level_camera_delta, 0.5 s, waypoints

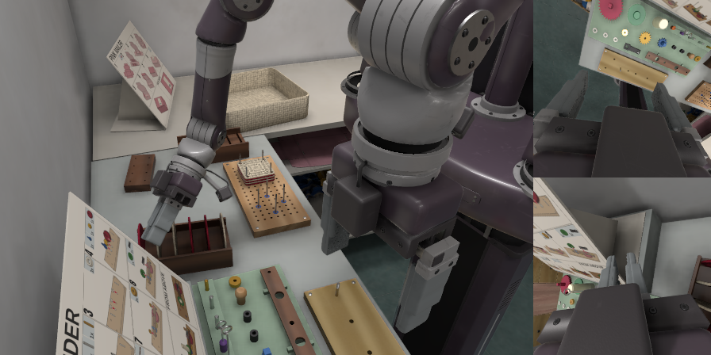R -203 532 565, -39 57 -72, -55 48 68, 15. L 99 298 268, 0 100 0, -51 0 86, 94. Base. Camera 718, 0 58 82, 100 -1 0

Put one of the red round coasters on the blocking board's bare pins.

R536503570530429525500
